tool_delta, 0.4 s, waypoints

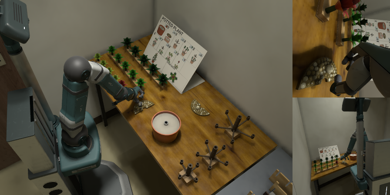R -23 1181 946, 52 85 -7, 13 0 99, 20, tips 17 23 107, 17 71 107, 6 44 74. Base. Camera 1976, 0 77 64, 100 0 0

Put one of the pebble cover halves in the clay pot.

R518500525500500500501t500499500i500500500m500500500
